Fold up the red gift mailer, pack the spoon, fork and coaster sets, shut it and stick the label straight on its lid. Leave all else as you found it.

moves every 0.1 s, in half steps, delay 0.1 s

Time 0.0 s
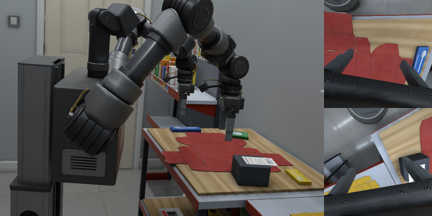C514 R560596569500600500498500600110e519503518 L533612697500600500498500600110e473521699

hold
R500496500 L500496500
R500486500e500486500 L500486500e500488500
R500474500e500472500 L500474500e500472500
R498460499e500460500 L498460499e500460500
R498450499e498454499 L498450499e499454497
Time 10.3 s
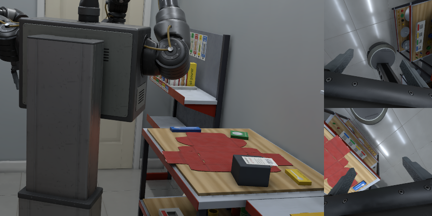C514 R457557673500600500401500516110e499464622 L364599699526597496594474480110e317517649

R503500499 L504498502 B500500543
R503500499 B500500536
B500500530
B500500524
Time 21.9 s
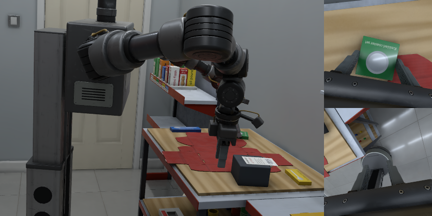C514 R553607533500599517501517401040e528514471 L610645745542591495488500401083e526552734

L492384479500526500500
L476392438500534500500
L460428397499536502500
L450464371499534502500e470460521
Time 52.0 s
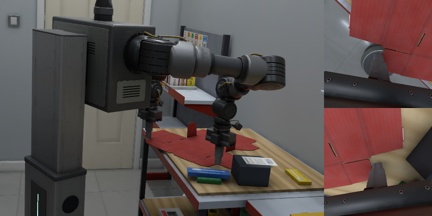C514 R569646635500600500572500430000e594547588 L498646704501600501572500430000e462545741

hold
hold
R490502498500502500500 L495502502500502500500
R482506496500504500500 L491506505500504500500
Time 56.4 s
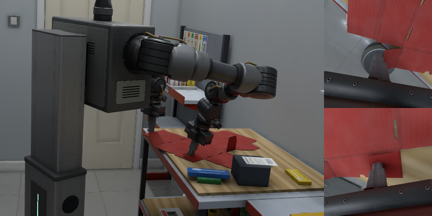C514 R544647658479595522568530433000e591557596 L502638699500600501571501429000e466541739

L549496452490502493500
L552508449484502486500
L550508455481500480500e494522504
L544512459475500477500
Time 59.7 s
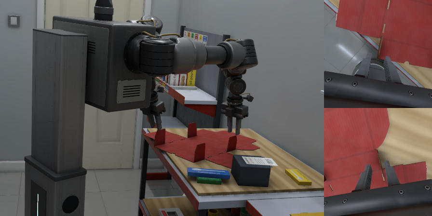C514 R591629689511599511571500429030e577538624 L507629684525593525571500429030e490527714

R507530503500498500492 L509530504500498500492
R509540504 L513540506
R511538505501498498471 L515536507500498500470
R507524503 L509522504
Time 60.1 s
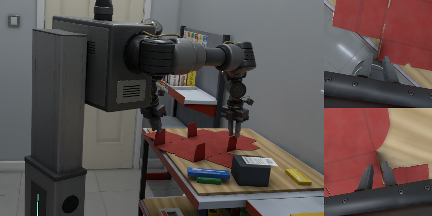C514 R592634689510599511571501430022e576541626 L508633684525593525571500430022e490532715

R502508501500498500500 L502508501
hold
R500502500501500498500 L500502500
R496498498506500492500 L504500502494500508500
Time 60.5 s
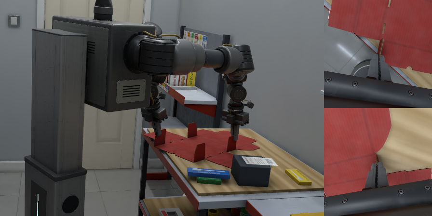C514 R593636690510599512572501431002e575544626 L510636685525593525572500430002e490535715

R492494494515500483500 L510494507483500517500
R484488486530500470500e557502421 L517488515469498529500
R479484479543500460500e561514407 L523484522457498540500
R474484475550498455500 L529488529452500546500
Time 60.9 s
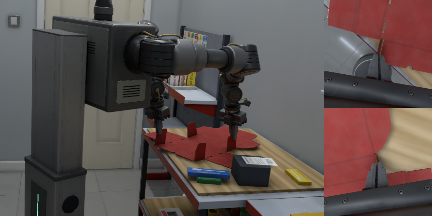C514 R592635688523595522572499430002e581543619 L511635686513598515572501430002e485533722

R470488470546498458500 L534492531454500542500
R462496467530498474500 L538500533472498522500
R459504465 L539508536493498501500
R458514467494496508500 L540516538510498487500
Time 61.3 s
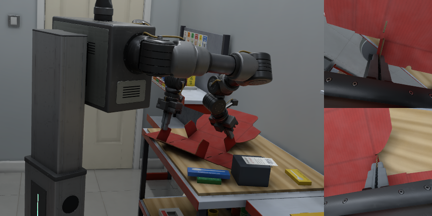C514 R587632683548573547571499429003e588548606 L516632691485598486571501430003e480533727

R460520468485496517500 L538522537517496482500
R462528469481496522500 L537526535519496478500e500504500
R463532471479496521500 L536530532521496479500e503506499
R464538472479496521500 L532534530521498479500e504512497
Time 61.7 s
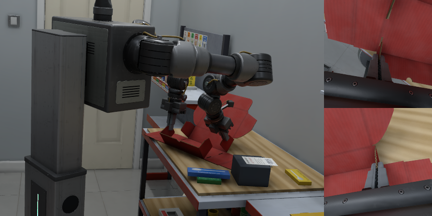C514 R581633676544578544570500429003e588548605 L522634698494600494571500430003e480533727

R469540477482496520500 L529536527520498481500e508520493
R475538482486496516500 L523536522515498487500e507522494
R479532488491496509500 L517532515508496493500e508520493
R485524493 L512524508
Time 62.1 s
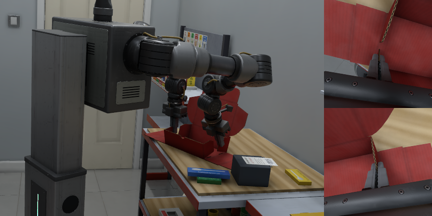C514 R576639671535587535571500429003e588549606 L527639703506600505571499430003e481536727

L506514501503498499500
R496508503496496503500
L501508498
hold
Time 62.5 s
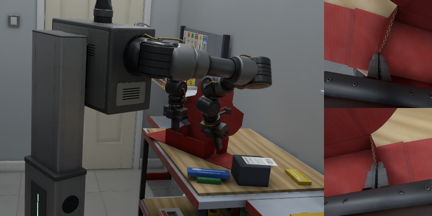C514 R574641670534588534571500430003e588550606 L529641704507599507572500430003e481537726

L501508498500500500516
hold
hold
hold
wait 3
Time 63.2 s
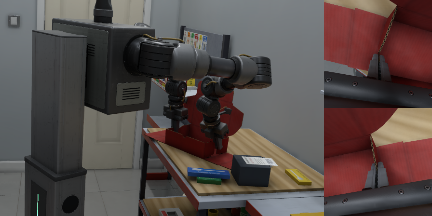C514 R574641670534588534571500430003e588550606 L529641704507599507571500430003e481537726

hold
L495484497500492500526
L484454488498480499500
L474428481498470499538
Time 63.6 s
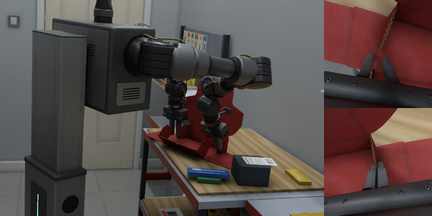C514 R574641670534588534571500430003e588550606 L528641703507599508573500431032e482537726

L471420478497468501500
L476436480497458501500
L483468485496442500500
L489494490493430501500e500502500
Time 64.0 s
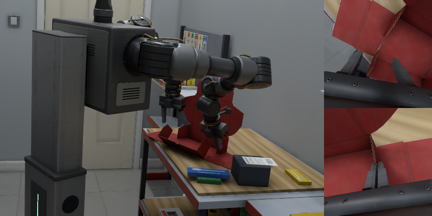C514 R574641670534588534571500430003e588550606 L523627699506600508587499450070e478528728

L493504492493426501500
L493504492493426501500
L491504491493426501500
L490502493496424500500
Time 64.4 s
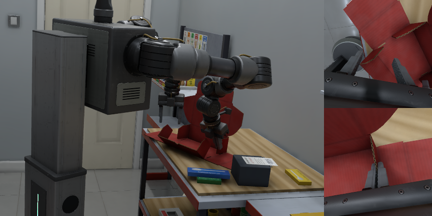C514 R574641670534588534571500430003e588550606 L521626697502600505600498498070e478529728

L492502494496424500500e501496498
L492502494494426499500e498488499
L493502492494426499500
L492514494496442500500
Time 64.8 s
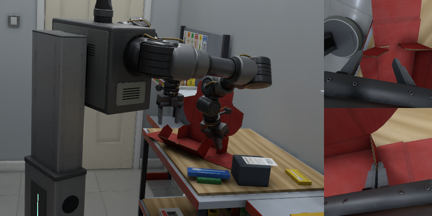C514 R574641670534588534571500430003e588550606 L519626695500600502588498548070e477530729

L496534498497468501500
L507536510
L521518521
L534500531
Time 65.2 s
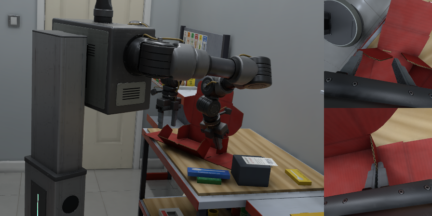C514 R574641670534588534571500430003e588550606 L518631695500600500571500570070e477535730

L538498537
L540506538
L536512537
L531514532
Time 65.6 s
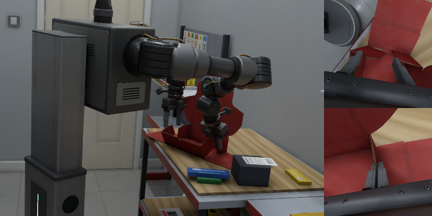C514 R574641670534588534571500430003e588550606 L525630701499600500572501570071e478535729

L524516524
L515516516
L507518510
L504518506
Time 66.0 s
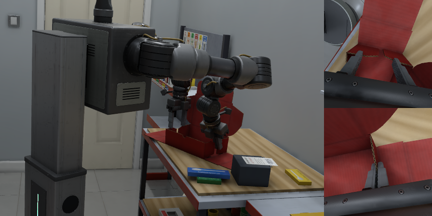C514 R574641670534588534571500430003e588550606 L530632705499600500572501570070e480536727

hold
L502518505
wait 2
R498508504498498504513
hold
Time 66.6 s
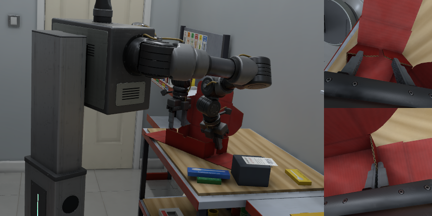C514 R574641670534588534571500430003e588551606 L530632706500600500572500570068e480536727

hold
hold
hold
hold
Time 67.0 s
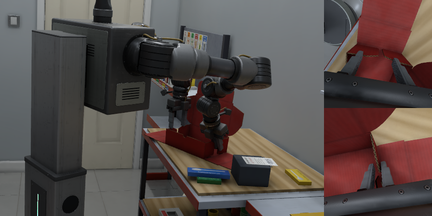C514 R574642670533588534572500430016e588551606 L530632706500600500572500570069e480536727

R493474492500500500506
R474426475
R490410451493500506492
R535436426481504518500
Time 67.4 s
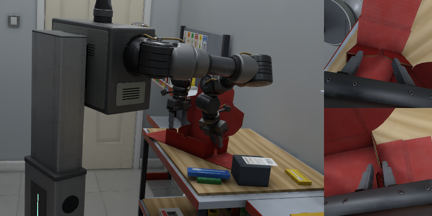C514 R571635668532588534572500430022e588547606 L530632706500600501572499570069e480536727

R581484412471506529478
R606526410468504531500e530490402
R599550420470502530500
R575558438477502525500
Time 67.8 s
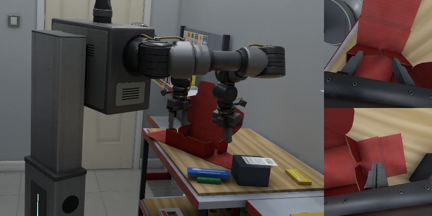C514 R583630651519596518570500429000e594539589 L530632706500600501572499570069e480536728

R557562449479500521500
R551564453481500518500
R539550463485500513500
R522528482492500507500
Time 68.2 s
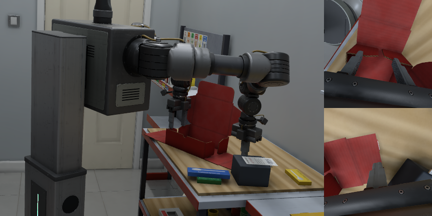C514 R596641639503600503570500429000e596545583 L530632706501600501572499570069e480537727

hold
hold
hold
hold
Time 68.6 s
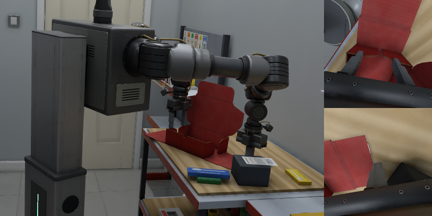C514 R599645636500600500570500429000e595546584 L530632706501600501572499570069e480537727

hold
R503502504
R506504507
hold
hold
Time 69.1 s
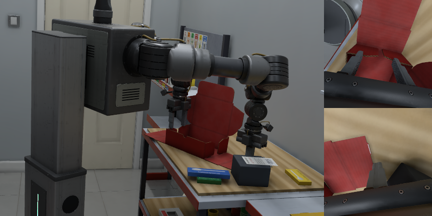C514 R599645637500600500570500428000e595546584 L530632706500600501572499570069e480537727

hold
R500520504
R499536506
R497532507
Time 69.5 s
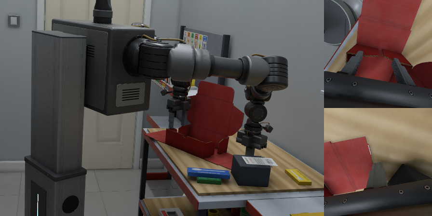C514 R599647637500600500570500429000e595547585 L530632706501600501572499570069e480537727

R496514509
R496506509
R493504510
R492498512
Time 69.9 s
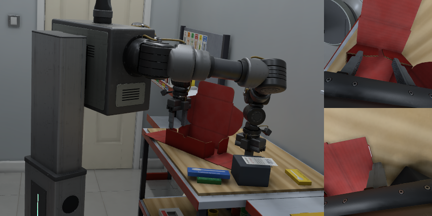C514 R598649638501600500570499428000e595549586 L530632706500600501572499570069e480537727

R492492512503500504500
R492482512510500507500
R491476515518500513500
R487472518529500522500
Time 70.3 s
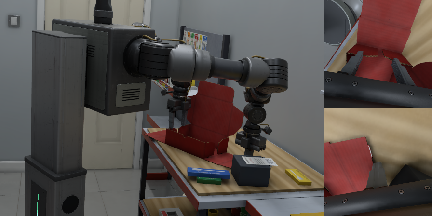C514 R598647638499600503569503428000e595549585 L530632706500600501572499570069e480536727

R486470520537500529500
R482472525543500531500
R478476529543502531500
R472480536536502526500e498518444
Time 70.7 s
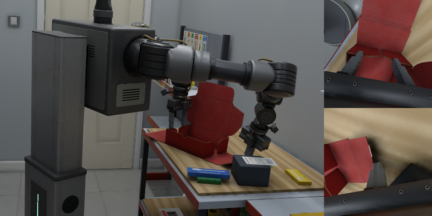C514 R596641640482595526566532431000e597549569 L530632706500600501572499570069e480537727

R468484540531500523500e495516463
R468468540534504522500
R467454538541508526512
R466446539548512525500
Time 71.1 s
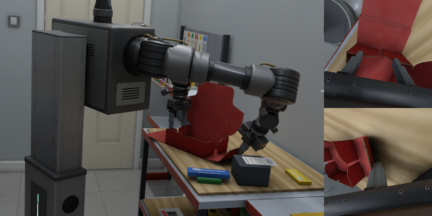C514 R590635647468582548557557441000e597553560 L530632706501600500572499570069e480536727

R463452542546516519540
R458474547531514510540
R461498546514508502540
R474508532504504500540
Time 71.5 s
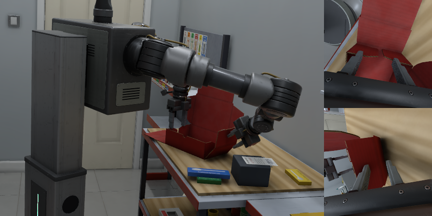C514 R582628654466563570545576454046e594559548 L530632706500600501572499570069e480536727

R491508515502502501531
hold
hold
hold
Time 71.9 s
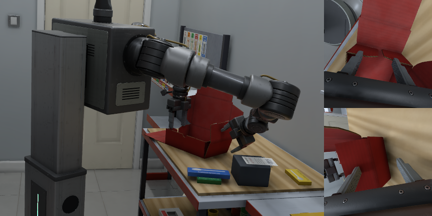C514 R580628657467562571545577454084e594561550 L530632706500600501572499570069e480536728

R499502506
R478504527498500499500
R457506550495500496490
R449504558492500494500
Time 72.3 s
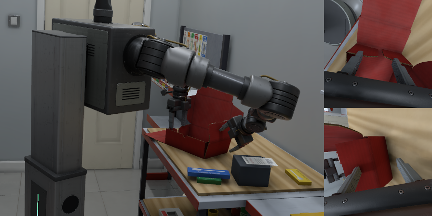C514 R577629660467562571545576454084e594562551 L530632706500600501572499570069e480536727

R454500551489500490481e507492561
R467504538484500486500
R479512526479498479488
R491518514471500473500
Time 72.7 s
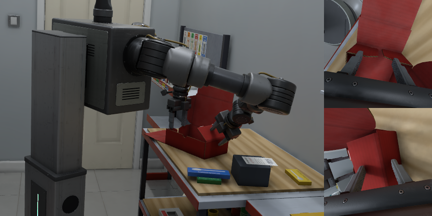C514 R569629668473570566551568448055e595561563 L530632706500600501572499570069e480536727

R500524504464500468494
R500530504462500467500
R499538506464498468493
R503546504465500466500
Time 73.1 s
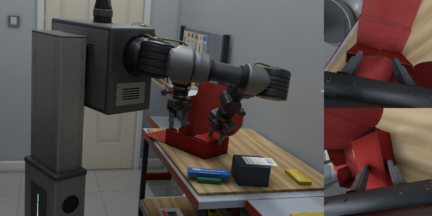C514 R568632669491588547563542435042e595555578 L530632706501600501572499570069e480536727

R503552504465500466496
R512554508463500465500
R519552511466500469493e454494613
R523544513477500478500
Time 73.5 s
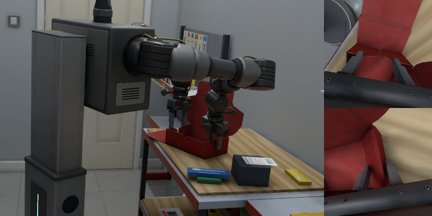C514 R569641669513596525570509429033e590551601 L530632706500600500572499570069e480536727

R521534512491500491490
R521524503498500499486
R519518498502500501490
R519518498500500500490
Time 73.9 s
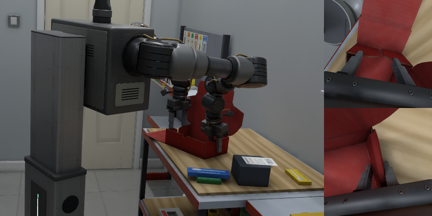C514 R571644670518597519570501428026e585551610 L530632706501600500572499570070e480537727

R518518500499500497490
R518518500506500487490
R518518500515500478490
R516518499522502473500
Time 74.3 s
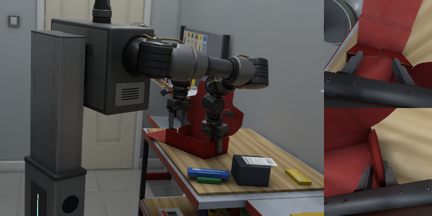C514 R572644670521595523570502429025e586552608 L530632706501600500571500570069e480537727

R514520498519502474500
R512524497511502481500
R512528497502500492490
R512534497
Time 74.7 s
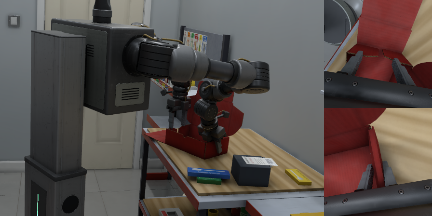C514 R572644670534587535570502428023e587555606 L530632706501600500571500570069e480537727

R511538496
R511538496
hold
hold
R512530497485500508500
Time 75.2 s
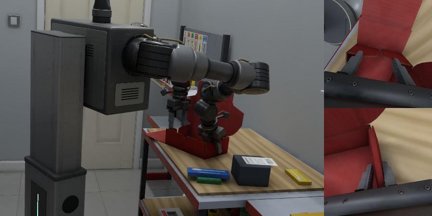C514 R572645670534587536570502428022e587556605 L530632706501600500571500570070e480537727

R512526497476500518510
R512518497472500522506
R510510498475500521494
R508506502482500514490
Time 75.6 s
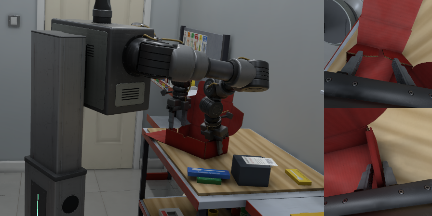C514 R573646669523595523570501428027e587554607 L530632706500600500571500570069e480537727

R510500498491500505496
hold
R506502501498500499491
R506502501498500499490
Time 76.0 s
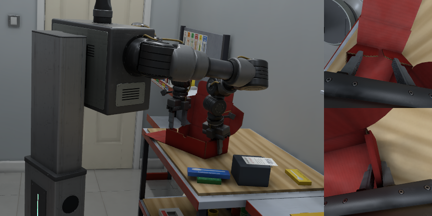C514 R573646670518597519570501428018e586553608 L530632706500600500571499570069e480537727

hold
hold
R500502504
hold
R501502503500500500497 L503502504500500500500
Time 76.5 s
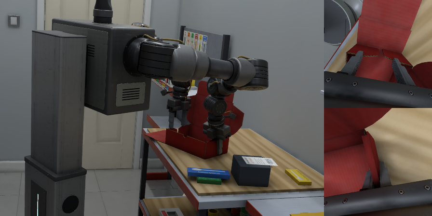C514 R573646669519597518570500428009e586553609 L530632706500600501571499570069e480536727

hold
hold
L499506502
hold
hold
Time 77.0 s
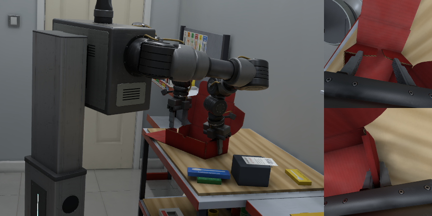C514 R574646669519597518570500428009e586553609 L531631706500600501571499570070e480536727

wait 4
R501502503500500500507
hold
R499500502500500500519
hold
R500500500500502500493
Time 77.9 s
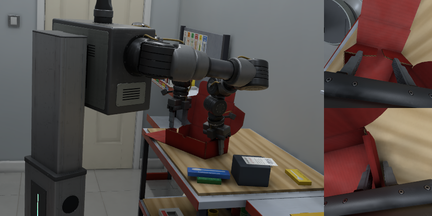C514 R573646669519597518570500428028e586553609 L531631706500600500571500570070e480536727

hold
hold
hold
R500502500500498500490
